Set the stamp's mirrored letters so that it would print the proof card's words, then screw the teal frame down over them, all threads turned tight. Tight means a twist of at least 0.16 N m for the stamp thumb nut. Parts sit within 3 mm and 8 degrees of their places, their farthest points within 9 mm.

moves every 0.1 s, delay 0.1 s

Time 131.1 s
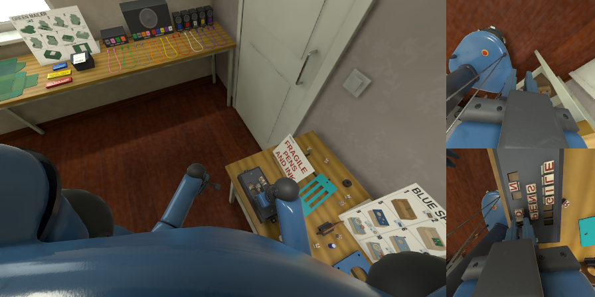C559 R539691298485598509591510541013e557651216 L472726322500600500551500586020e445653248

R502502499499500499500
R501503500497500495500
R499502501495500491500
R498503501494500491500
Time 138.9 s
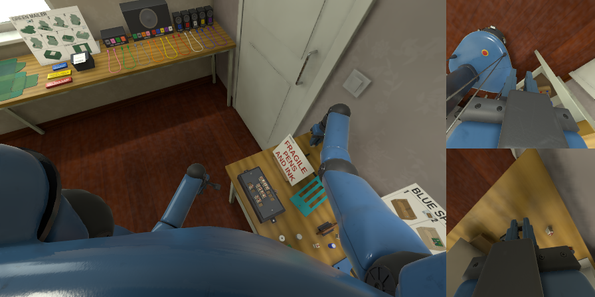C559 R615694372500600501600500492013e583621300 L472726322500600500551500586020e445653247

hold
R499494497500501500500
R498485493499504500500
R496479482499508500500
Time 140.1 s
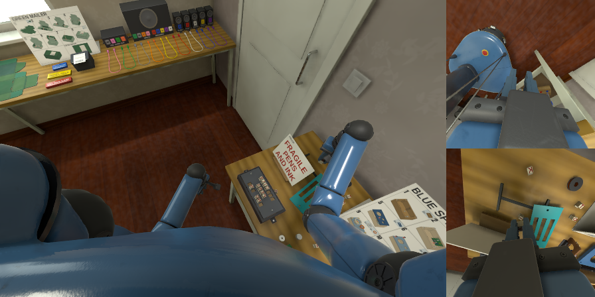C559 R610676338500600508575505434013e573646269 L472726322500600500551500586020e445653248

R495495471506534503500
R493497473505535504500
R491498475505535505500
R488499477504534506500
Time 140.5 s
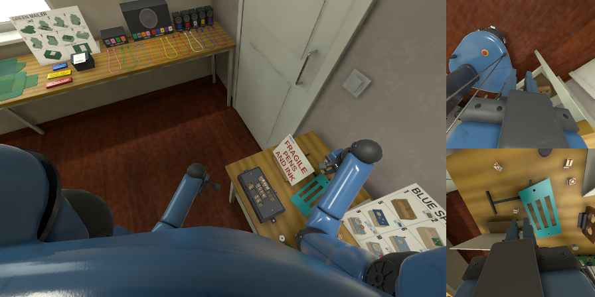C559 R607673325504598518531516406013e566651254 L472726322500600500551500586020e445653248

R484501478503534507500
R480503480503534508500
R476505483501534509500
R471507485499534509500
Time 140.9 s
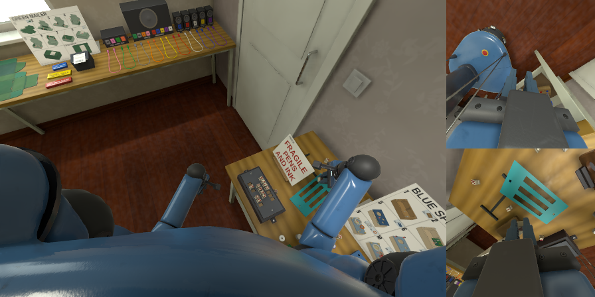C559 R601674315504598522478522405013e559653243 L472726322500600500551500586020e445653248

R465508487498533509500
R457509489497532508500
R448509492496531506500
R443508495497527505500
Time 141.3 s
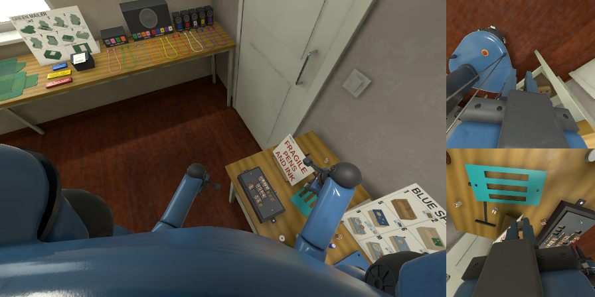C559 R585677309502598517432514428013e553653233 L472726322500600500551500586020e445653247

R442506497500520503500
R447505499501514501500
R457507499501510501500
R469509500501506501500
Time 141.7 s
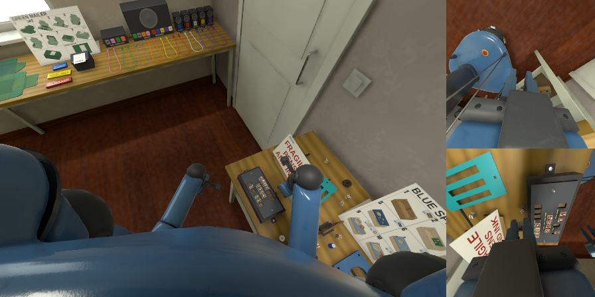C559 R558681307504599515411510456013e555652224 L472726322500600500551500586020e446653248

R482510501501503501500
R492510501
R497506500500501500500
R500502500
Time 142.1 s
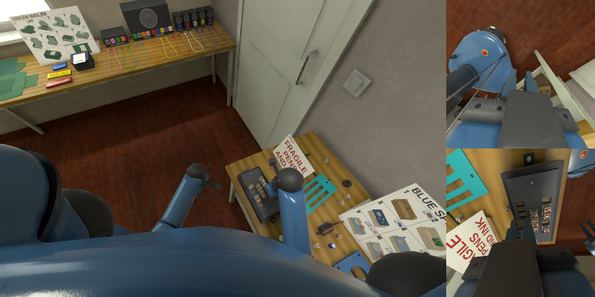C559 R551685307504599516409510460013e556652223 L472726322500600500551500586020e445653248

R500501501
hold
hold
hold
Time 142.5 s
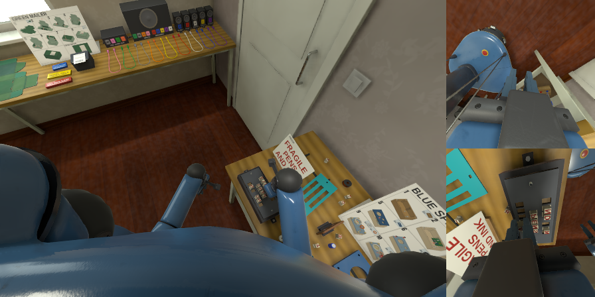C559 R551685308504599516409510460013e556652223 L472726322500600500551500586020e445653247

hold
R500507500
R500514500500500501500
R500513500
R500508500
